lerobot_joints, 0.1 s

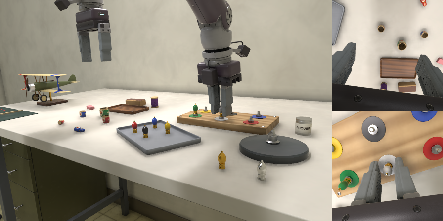R joints -12 72 9 41 0 48 -166, 652 -68 44, 18 4 -98, -4 -100 -4, 24. L joints 6 20 30 81 0 49 -6, 485 234 188, 0 0 -100, 0 100 0, 94. Torso joints 694. Camera 103 -427 188, 68 70 -21, 71 -71 -4
{"right_j1.pos": -11.6, "right_j2.pos": 71.6, "right_j3.pos": 9.4, "right_j4.pos": 40.7, "right_j5.pos": 0.0, "right_j6.pos": 47.7, "right_j7.pos": -165.8, "right_grip.pos": 26, "left_j1.pos": 6.1, "left_j2.pos": 19.6, "left_j3.pos": 30.0, "left_j4.pos": 80.9, "left_j5.pos": 0.0, "left_j6.pos": 49.4, "left_j7.pos": -6.1, "left_grip.pos": 100, "t1.pos": 693.9}

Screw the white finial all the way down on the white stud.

{"right_j1.pos": -11.6, "right_j2.pos": 71.1, "right_j3.pos": 9.8, "right_j4.pos": 41.1, "right_j5.pos": 0.1, "right_j6.pos": 47.0, "right_j7.pos": -168.6, "right_grip.pos": 26, "left_j1.pos": 6.1, "left_j2.pos": 19.6, "left_j3.pos": 30.0, "left_j4.pos": 80.9, "left_j5.pos": 0.0, "left_j6.pos": 49.4, "left_j7.pos": -6.1, "left_grip.pos": 100, "t1.pos": 693.8}
